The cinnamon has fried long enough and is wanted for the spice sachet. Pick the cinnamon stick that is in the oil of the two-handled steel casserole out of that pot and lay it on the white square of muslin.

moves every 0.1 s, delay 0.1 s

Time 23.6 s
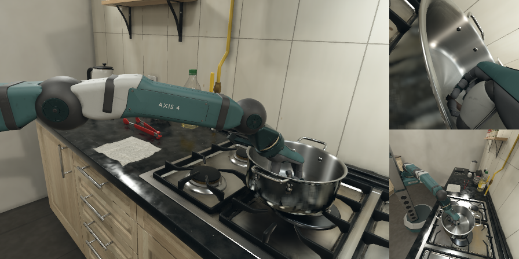C519 R560581380515597484592492538000t518534607i519553608m506544565e439528361

R491455503500499500500
R485453506m500500502
R479455511500498500500
R470467520500496500500
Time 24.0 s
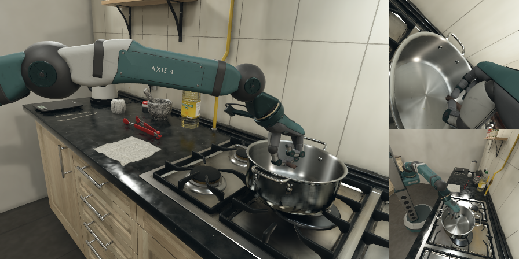C519 R555561381516597484592492539000t518534607i519553609m506544567e433505361

R462481528500495501500
R459490532500494501500
R458495534500493501500
R457499534500493501500
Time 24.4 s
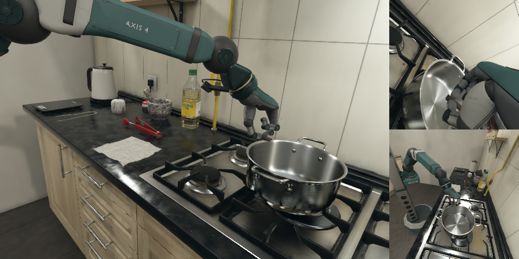C519 R541553391517597485589491545000t518534607i519553609m506544567e423489364

R457501534500493501500t500503498
R457503534500493501500t500504498i501495497m500500499
R457506534500493501500
R457509534500493501500m500500498
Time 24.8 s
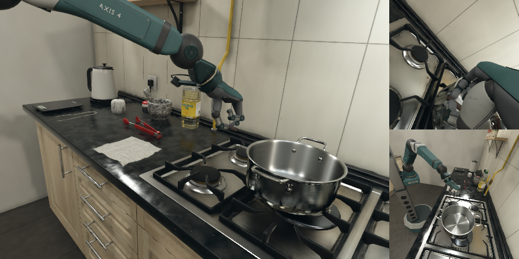C519 R523553406519597486583492555000t518534607i519553609m506544567e411477367

R457512534500492501500
R457515533500492500500
R458517532500492500500m500501499
R458517531500492501500
